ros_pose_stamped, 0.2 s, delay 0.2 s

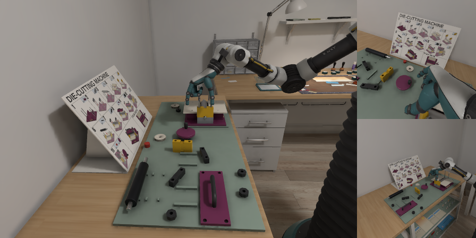R 577 -396 141, 15 40 -90, 93 -36 0, 57, tips 15 -2 124, 15 96 125, 7 43 74, -10 40 66, -21 39 59. Base. Camera 868 344 455, -23 -87 -44, -96 28 -4
pose: {position: {x: 0.5772, y: -0.3962, z: 0.1408}, orientation: {x: -0.804, y: -0.553, z: -0.180, w: 0.124}}
gripper: {position: 0.0569}
thumb: {thumb_x: 0.0146, thumb_y: -0.0024, thumb_z: 0.1245}
index: {index_x: 0.0148, index_y: 0.0959, index_z: 0.1254}
middle: {middle_x: 0.0065, middle_y: 0.0431, middle_z: 0.0739}
ring: {ring_x: -0.0095, ring_y: 0.0401, ring_z: 0.0658}
little: {little_x: -0.0209, little_y: 0.0394, little_z: 0.0591}
base: {forward: 0.0000, left: 0.0000, turn_left: 0.000}

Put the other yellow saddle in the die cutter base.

pose: {position: {x: 0.6434, y: -0.3264, z: 0.1066}, orientation: {x: -0.821, y: -0.527, z: -0.183, w: 0.118}}
gripper: {position: 0.0565}
thumb: {thumb_x: 0.0146, thumb_y: -0.0023, thumb_z: 0.1245}
index: {index_x: 0.0148, index_y: 0.0953, index_z: 0.1254}
middle: {middle_x: 0.0066, middle_y: 0.0433, middle_z: 0.0736}
ring: {ring_x: -0.0096, ring_y: 0.0405, ring_z: 0.0653}
little: {little_x: -0.0207, little_y: 0.0394, little_z: 0.0592}
base: {forward: 0.0002, left: 0.0001, turn_left: 0.000}
